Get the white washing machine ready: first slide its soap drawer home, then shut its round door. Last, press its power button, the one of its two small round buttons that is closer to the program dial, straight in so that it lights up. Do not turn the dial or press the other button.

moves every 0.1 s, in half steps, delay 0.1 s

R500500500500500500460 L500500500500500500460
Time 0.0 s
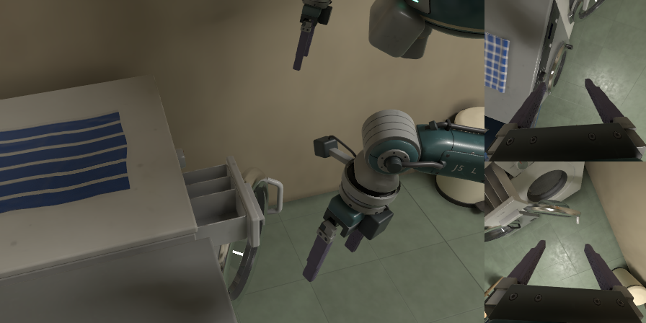C543 R531661508482598491530514594080e580599553 L528653352482598505577511563080e594600350

R498502499501500503460 L496496514501500503460
R497506498501500505460 L493490535501500505460
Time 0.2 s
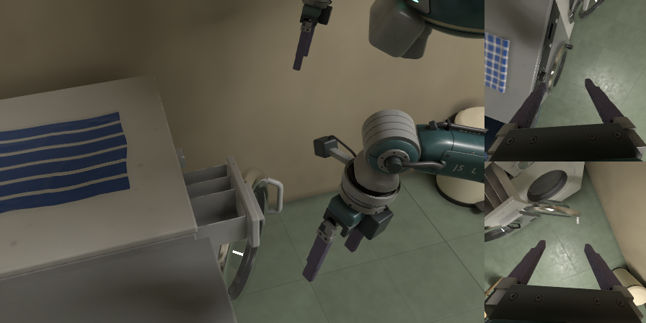C543 R531662508482598492530514594080e580599553 L527653353482598505576511564080e594600350

R495512497502502508500 L485482563504500509500
R491518495502502508460 L481476586506500513460
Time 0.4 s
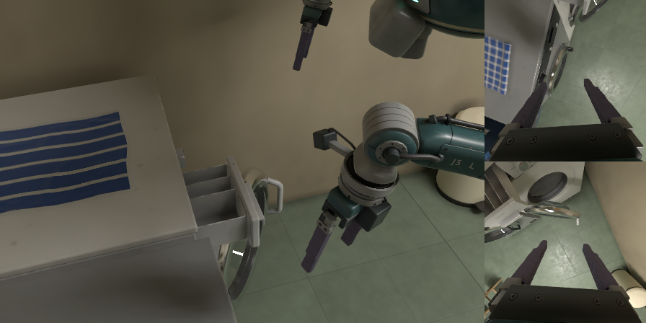C543 R531662507480598492530514595069e580599553 L527652357480598505576513564071e594601350

R489522496503502511460 L477470601508500514460
R487526495504502516460 L476468607507502516460
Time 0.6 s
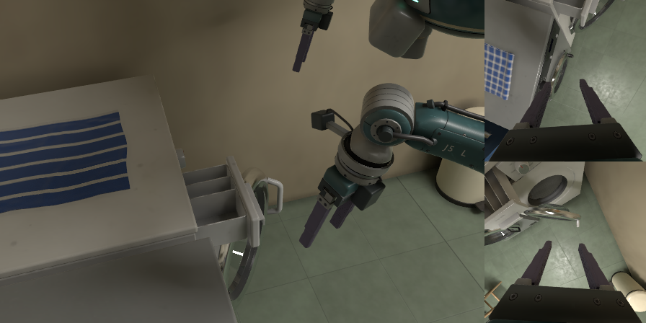C543 R530664507477597493530514594051e580600553 L525649366475597507576515564053e593602351

R486528492505502519460 L473468607507502516460
R485530491505502519460 L474470606509500517460
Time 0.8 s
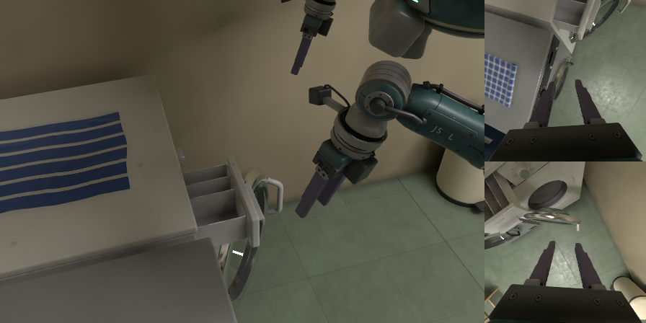C543 R529667506472596495530514594038e581602552 L522646376470595509575518564035e591604353

R484530492505502519500 L473468607509500517500
R485530493505502519500 L476468607509500517500
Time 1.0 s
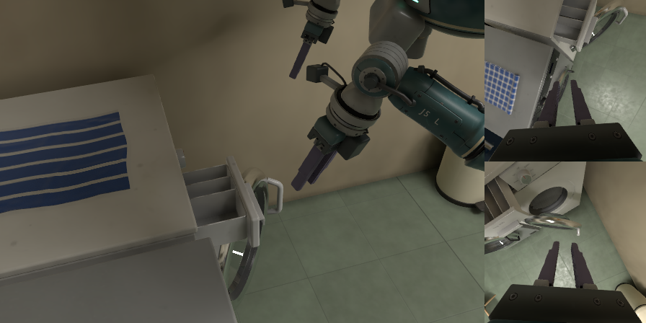C543 R527671505464593497530514594015e584606549 L519642389463592512573521565013e586607357

R486528492505502519500 L476468607507502516500
R485528491505504519500 L476470607507502516500e451530559
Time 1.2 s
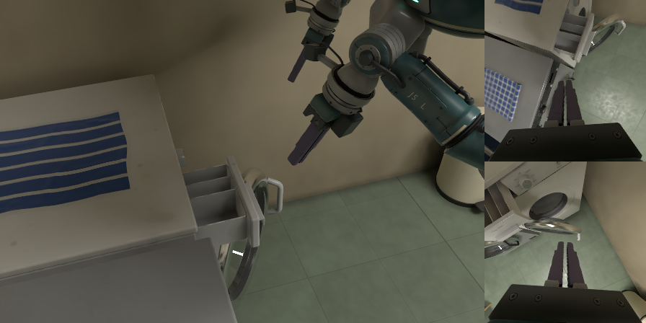C543 R526673505459591498529515595002e585608548 L517640397460590514573523565000e584608359

R485528493504504516500 L474470606507500516500e452542581
R485526493504502516500 L475470608509500517500e458548598
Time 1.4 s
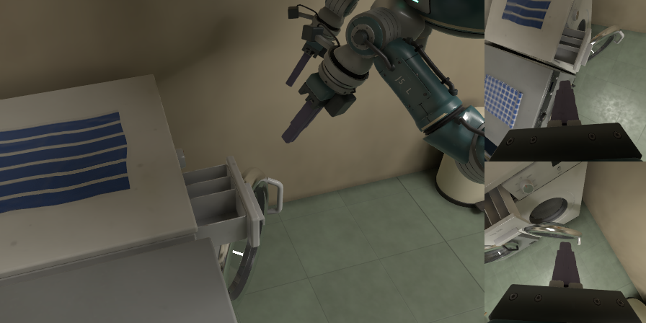C543 R524676504453588501530515594000e588613544 L514636410454587516571526565000e576613368

R489524496503502514500 L475468608509500517500e463540604
R490522494503502514500 L476468607507502516500e467528602
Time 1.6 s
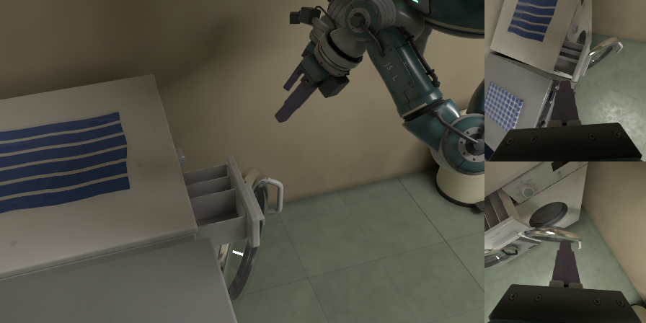C543 R523679503448586502529515594000e590615542 L511633421449584518570528566000e572617379

R491518495503502511500 L478470599505500515500e473516591
R493514496502500508500 L480474588505500515500e481510579
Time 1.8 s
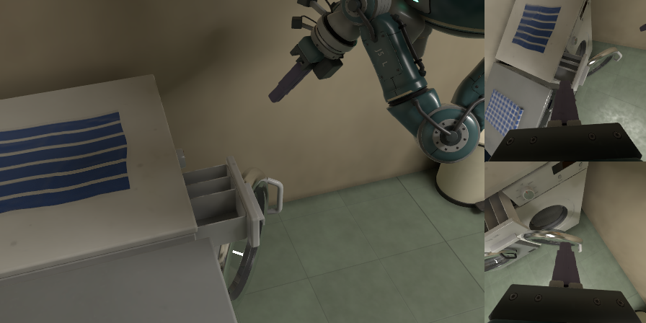C543 R522680503446584503529515594000e591616541 L510630428446582520569530566000e571618384

R495510497502500508500 L483478571504500512500e489506561
R497508498 L487486553504502509500e496504549
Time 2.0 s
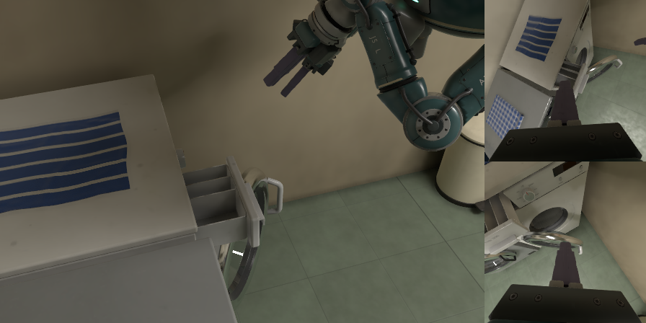C543 R521682503443582504529515594000e592618538 L507628438442578521567532567000e568620395

R498506496501500503500 L493490531e500504531
hold
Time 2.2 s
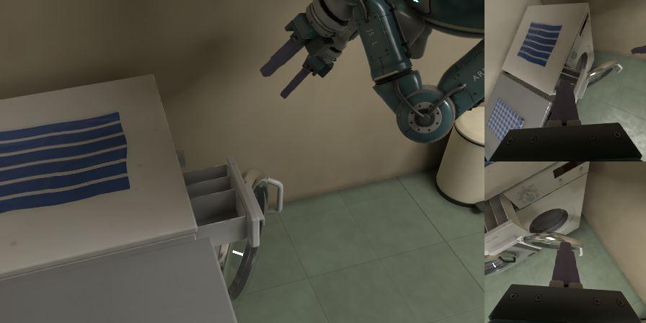C543 R521682502442581504529515594000e593618538 L507627441440577522567533567000e567620397

hold
hold
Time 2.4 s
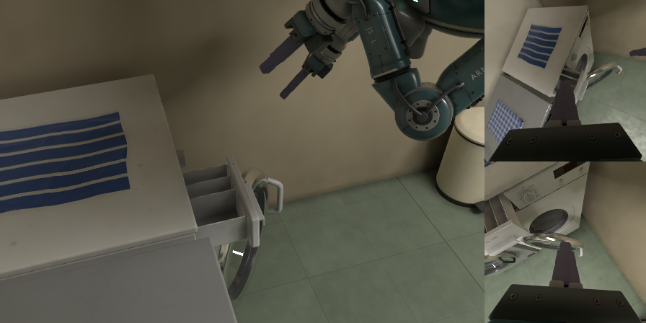C543 R521683502442581505529515595000e593618537 L506626442440577522567533567000e568620399

L500500500
hold
R500506500 L500504500
R500512500e504512498 L500512500e502514501
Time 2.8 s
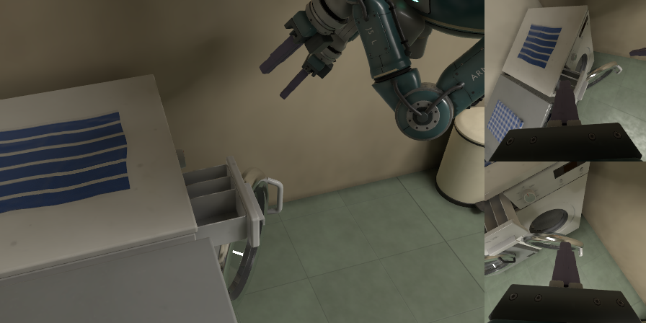C543 R521683502442581504529515595000e593618538 L506626442440577522567533567000e568620399

R500522500e503524499 L500522500e500524500
R502530501e502532501 L500530500e500532500
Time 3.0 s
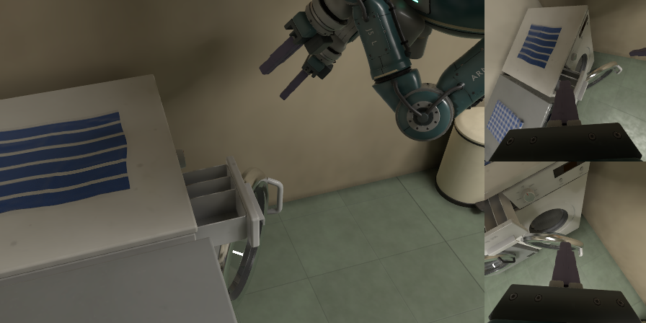C543 R521684502442581505529515595000e593619537 L506627442440577522567533567000e568621399

R500536500e502538501 L500536500e500538500
R500544500e500544500 L500544500e503544499
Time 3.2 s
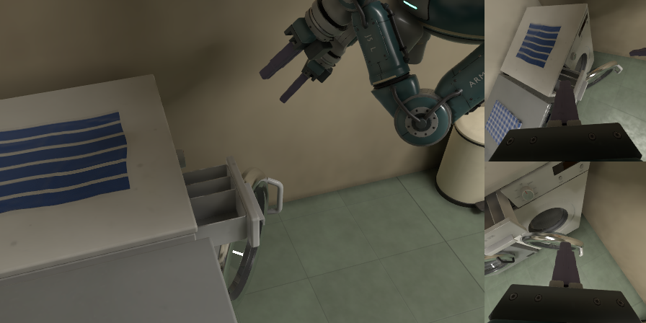C543 R521687502442581505529515595000e593624537 L506631442440577522567533567000e568626399

R500552500e501548498 L500552500e504550498
R500556500e499548497 L500556500e507552497
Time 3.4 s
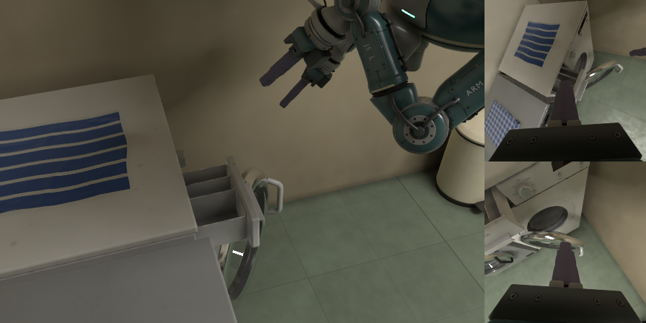C543 R521691502442581505529515594000e593626537 L506634442440577522567533567000e568628399

R500550500e501546498 L500552500e504548498
R500548500e500544500 L500548500e503546499
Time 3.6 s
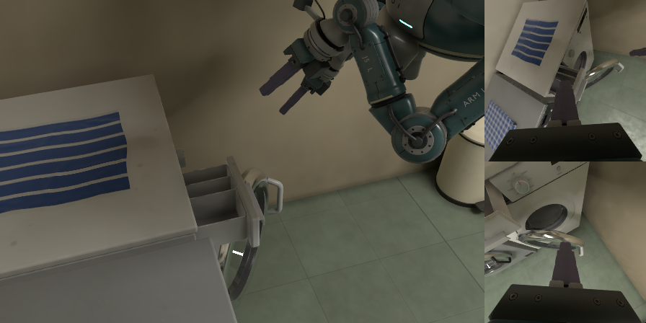C543 R521698502442581504529515595000e593633537 L507641442440577522567533567000e569635399

R500544500e500544500 L500542500e500544500
R500544500e500544500 L500542500e500544500
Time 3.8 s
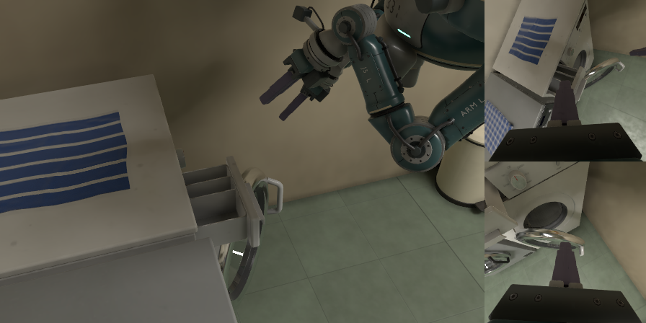C543 R521702502442581504529516594000e593637537 L506646442440577522567533567000e569640399

R500540500e499542502 L500540500e500544500
R500544500e500544500 L499544502e500546500
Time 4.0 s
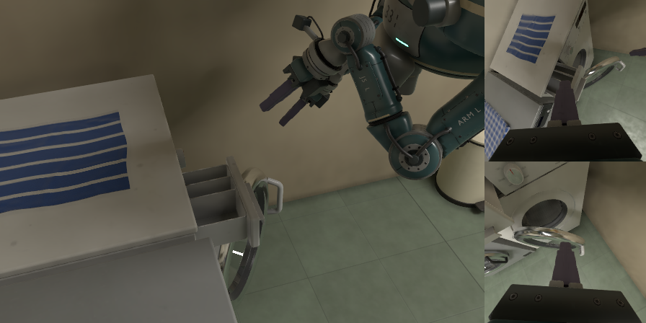C543 R521705502442581504529515595000e593640537 L506649442440577522567533567000e569642399

R500544500e500544500 L500544500e500546500
R500546500e500546500 L500546500e501546498
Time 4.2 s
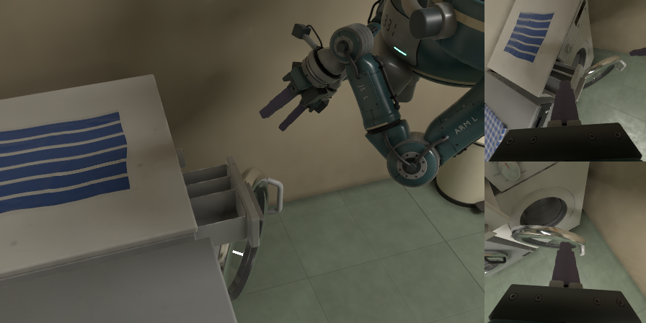C543 R521711502442581504529515595000e593646537 L506654442440577522567533567000e569648399

R500544500e500544500 L500544500e501546498
R500544500e500544500 L500544500e500544500
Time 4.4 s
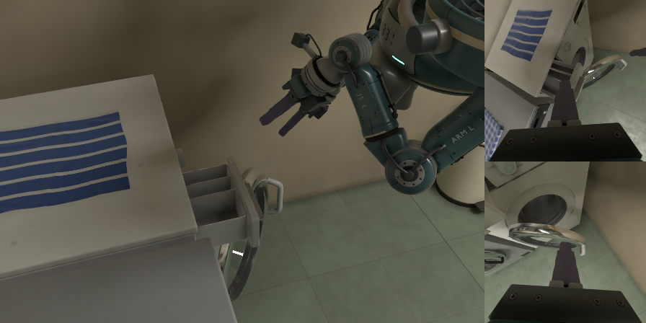C543 R521715502442581504529515594000e593651537 L506659442440577522567533567000e569653399

R500542500e500544500 L500542500e500544500
R500542500e502544501 L500544500e500544500
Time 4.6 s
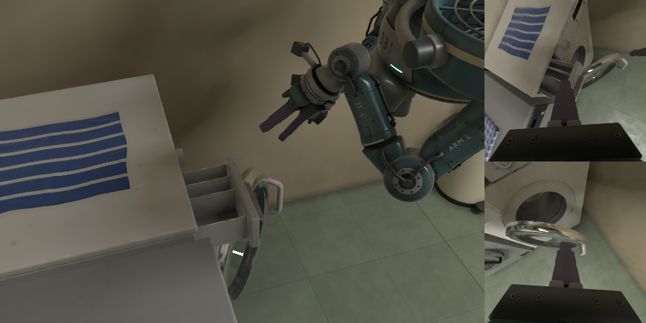C543 R521719502442581504529515595000e593655537 L506663442440577522567533567000e569657399

R500542500e501544503 L500542500e500544500
R500546500e500546500 L500546500e501546498
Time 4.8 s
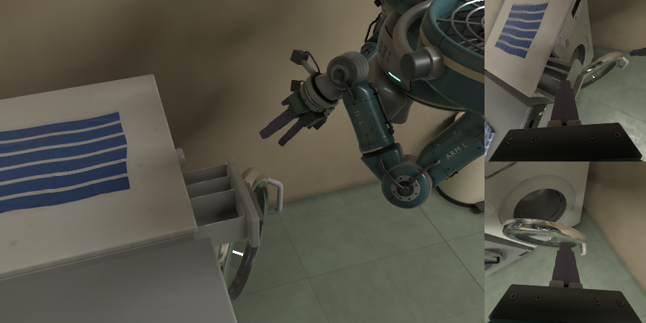C543 R521722502442581505529515595000e593657537 L506666442440577522567533567000e569659399

R500546500e500546500 L500546500e500546500
R500548500e500546500 L500548500e501548498
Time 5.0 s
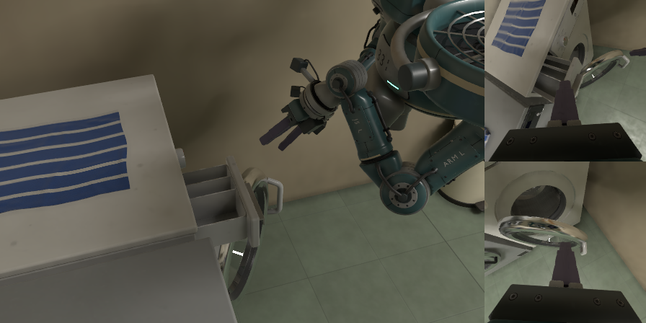C543 R521728502442581505529515595000e593664537 L506672442440577522567533567000e569666399

R500544500e499544502 L500544500e500546500
R500542500e499544502 L500542500e500544500
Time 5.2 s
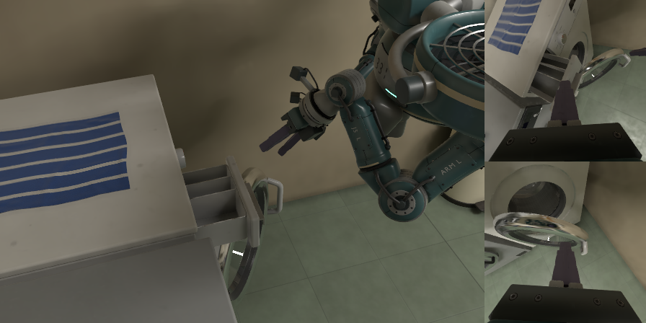C543 R521732502442581504529516594000e593666537 L506675442440577522567533567000e569668399

R500542500e500544500 L500542500e500544500
R500546500e500546500 L500546500e501546498
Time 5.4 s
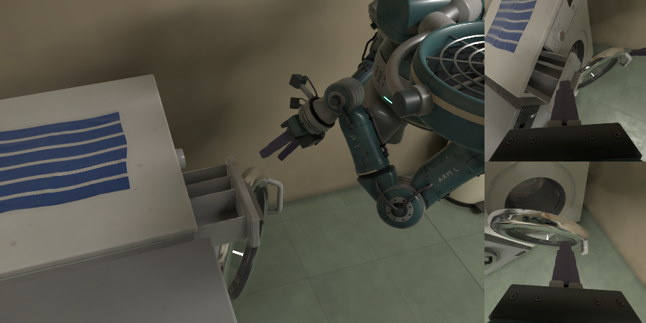C543 R521736502442581505529515595000e593670537 L506680442440577522567533567000e569672399

R500546500e500546500 L500546500e501546498
R500546500e500546500 L500546500e500546500
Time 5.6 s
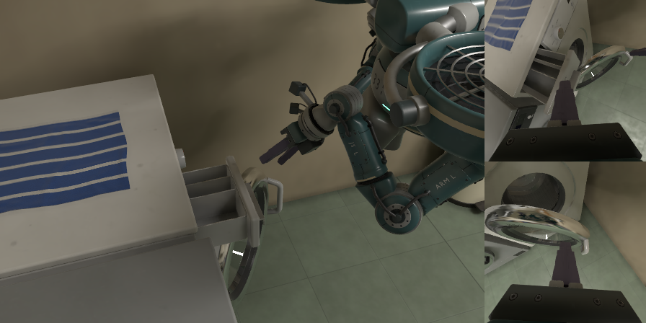C543 R521741502442581505529515595000e593677537 L506685442440577522567533567000e569679399

R500544500e500544500 L500544500e500546500
R500546500e500546500 L500546500e500546500
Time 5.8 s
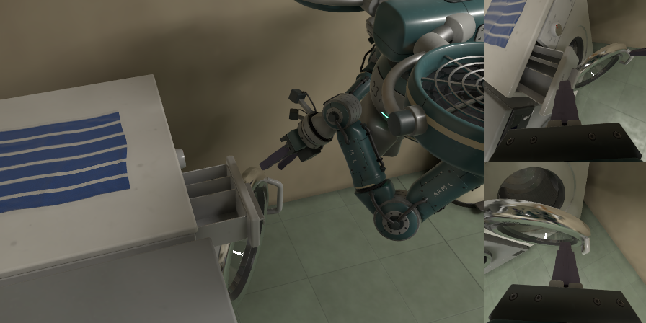C543 R521746502442581504529515595000e593681537 L506690442440577522567533567000e569683399

R500546500e500546500 L500546500e500546500
R500546500e500546500 L500546500e500546500
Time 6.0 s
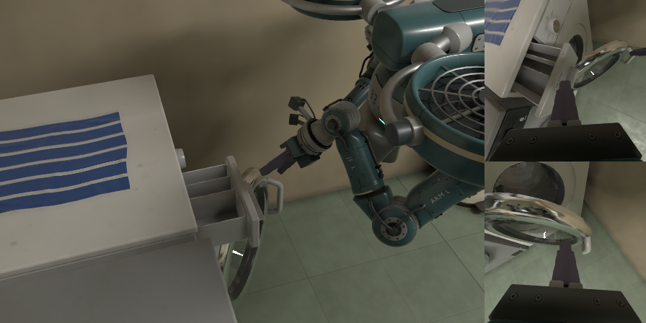C543 R521750502442581505529515595000e593686537 L506694442440577522567533567000e569688399

R500544500e502544501 L500544500e500546500
R500542500e502544501 L500540500e499544502
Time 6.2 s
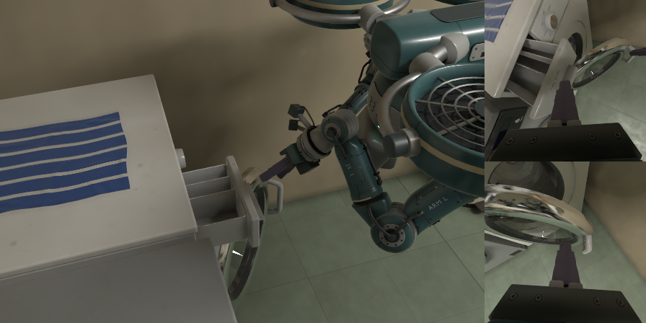C543 R521754502442581505529515595000e593688537 L506698442440577522567533567000e569690399

R500538500e501542503 L500536500e496542502
R500530500e500538504 L500530500e493536500
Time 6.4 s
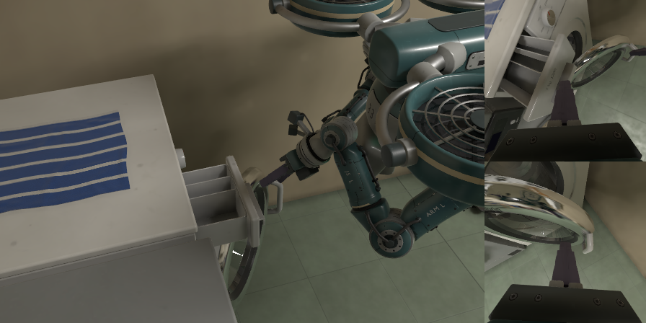C543 R521759502442581504529515595000e593695537 L506703442440577522567533567000e568697399

R500522500e500528504 L500522500e496526500
R500512500e501514503 L500512500e498514499
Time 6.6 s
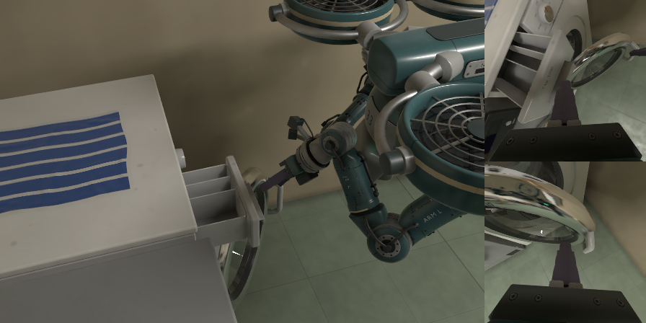C543 R521761502442581504529515595000e593696537 L506705442440577522567533567000e568698399

Re500504500
hold
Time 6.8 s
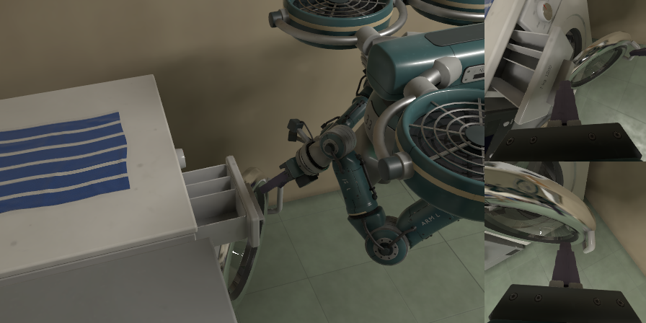C543 R521762502442581504529515595000e593698537 L506706442440577522567533567000e567700399

hold
L481502496499498502500e500502507
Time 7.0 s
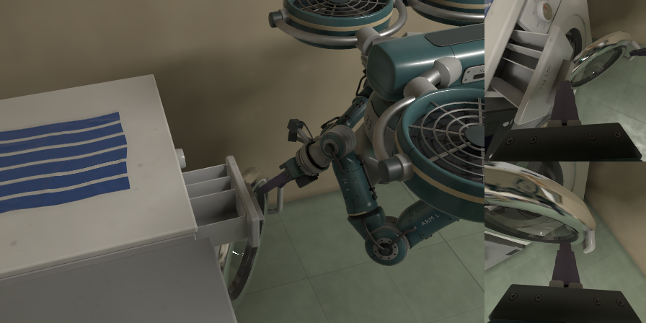C543 R521762502442581505529515595000e593698537 L506706442440577522567533567000e567700399

L461504491e500500516
L447504487498496503500e496498523
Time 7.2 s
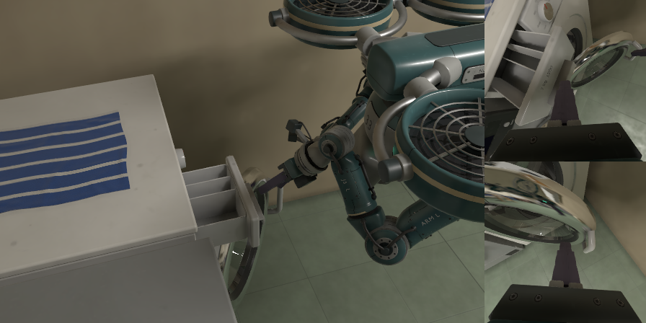C543 R521763502442581505529515595000e593698537 L504706441439577522566534567000e567700399

L442502484497496505500e492494521
L432500481497496505500
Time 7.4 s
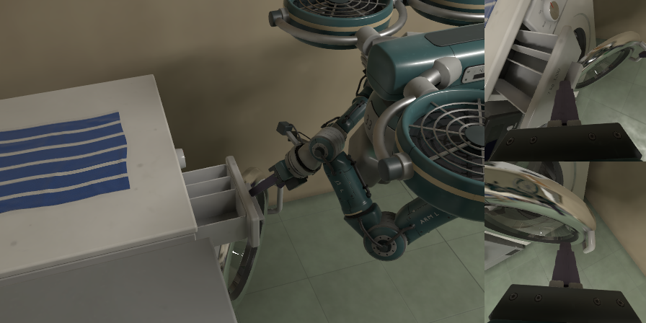C543 R521763502442581505529515595000e593698537 L499707440439576520565535567000e567700402

L421500476496496507500
L415500475494494506500
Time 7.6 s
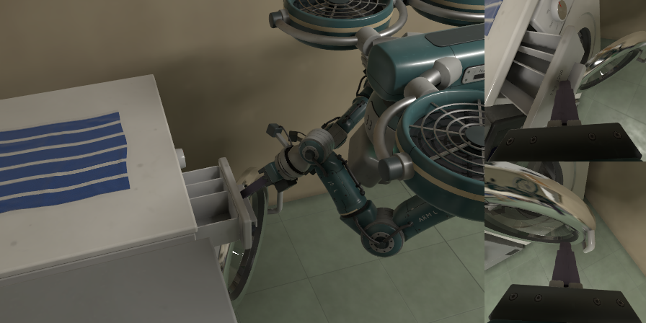C543 R521763502442581505529515595000e593698537 L492707438437576519564536568000e566698403

L415498475494494506500
L423498477497494505500
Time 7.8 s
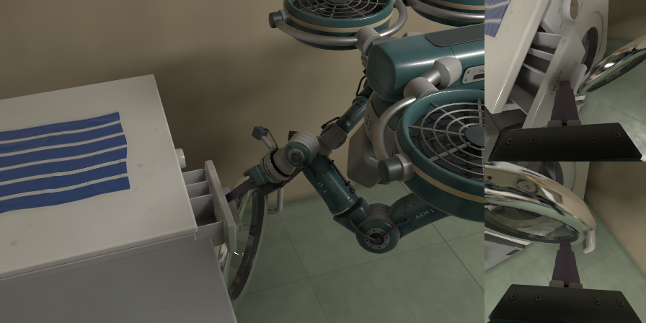C543 R521763502442581505529515595000e593698537 L482707435436575516562539568000e561693404

L432498481497496505500
L445498483497496505500
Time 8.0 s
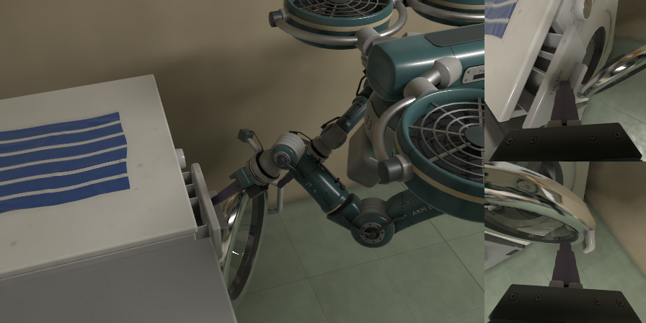C543 R521763502442581505529515595000e593698537 L477707434435574515561540569000e559692404

L454498487
L464498490498498503500
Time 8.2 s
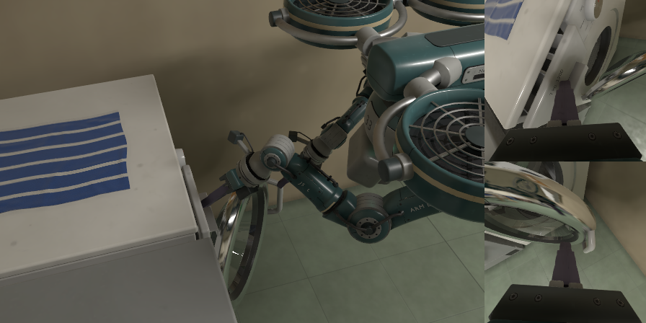C543 R521763502442581505529515595000e593698537 L471707432434574513559541569000e556687405

L470498491
L476498493
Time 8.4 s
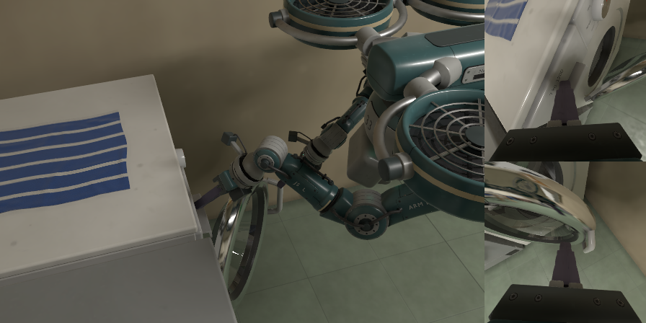C543 R521763502442581505529515595000e593698537 L468707431433573512559542569000e555685405

L481498493
L483500494
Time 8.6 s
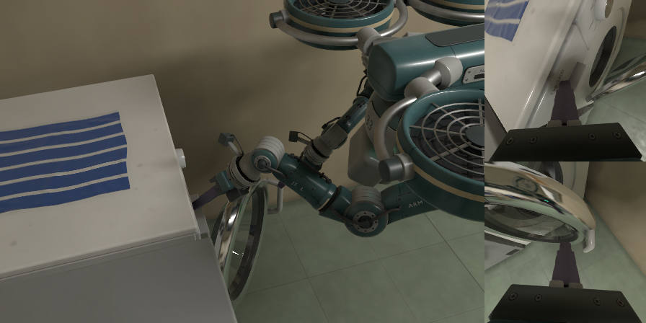C543 R522763502442581505529515595000e593698537 L467707431434574513559542569000e554684405

hold
hold
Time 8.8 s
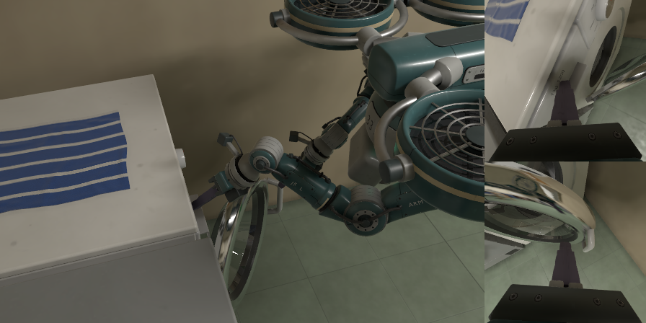C543 R522763502442581505529515595000e593698537 L467707431433574513559542569000e554684405

hold
hold
R475498506 L511498502e508514491
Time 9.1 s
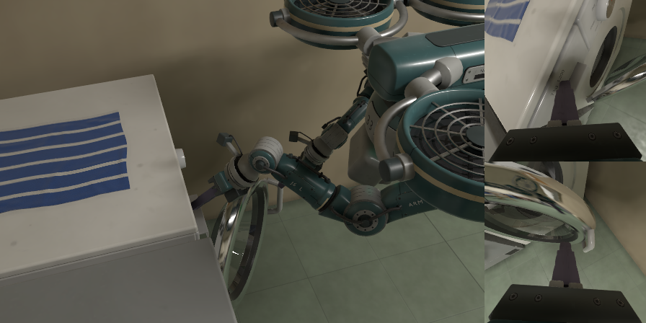C543 R521763502442581505529515595000e593698537 L467707431433574513559542569000e554684405

R455498513 L537496504500498500540
R440498518 L571492498501500498540
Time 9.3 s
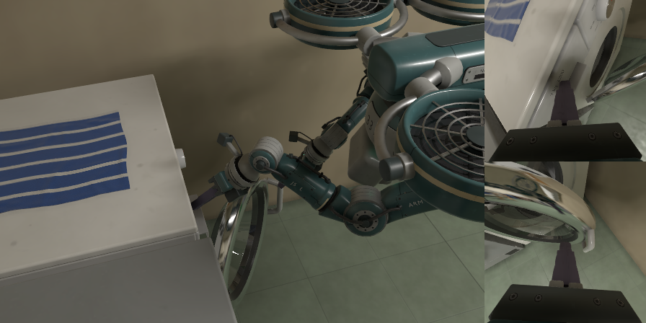C543 R520763503442581504529515594000e592698538 L467707431433573512559542569000e555685405

R443502522501500503500 L596490488499500497540
R433502530 L607486478498500496540
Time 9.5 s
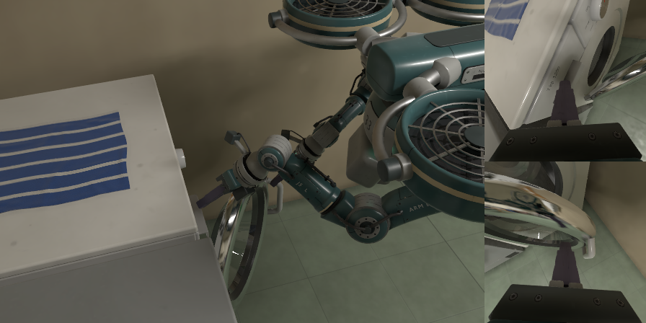C543 R514762504442581505529515595000e588699538 L473706431433573512559542569000e557689403

R418502535501500505500 L599484471499500495540
R402500539501502505500 L577486472500500496540e525524473
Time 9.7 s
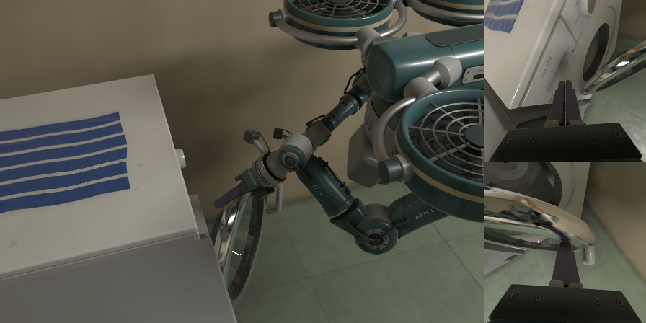C543 R509763507441581505529516595000e584699539 L484704429433574512559542569007e562694401

R400500535501502505500 L555488479500500496540
R402498528501500505500 L533496487499500497540
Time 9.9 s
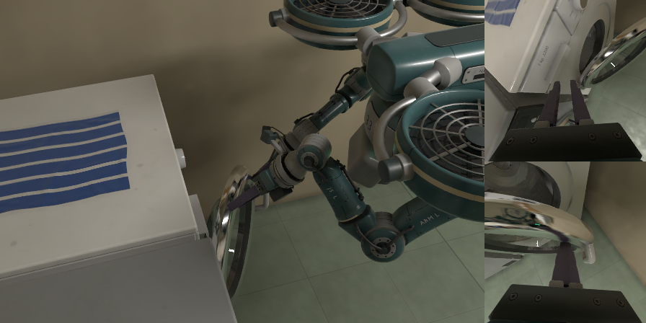C543 R499763510439579505529516594000e578699539 L491702426434574512560541569025e564697398

R402498520500500507500 L515500495499500497540
R406498513500500507500 L503502499499500497537
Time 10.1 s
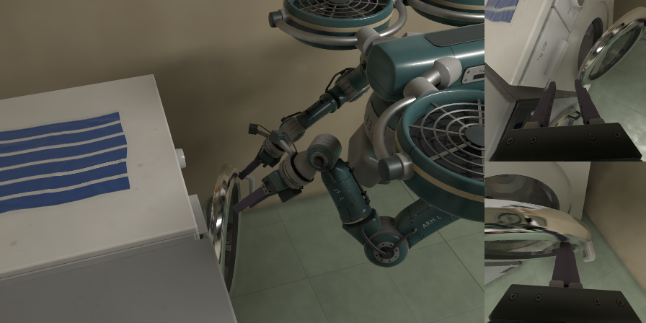C543 R490763513438578506529516594000e571699538 L495702425435575512560541569043e565698397

R412500510501500505500
R424500503501500505500 L500500500500500500500
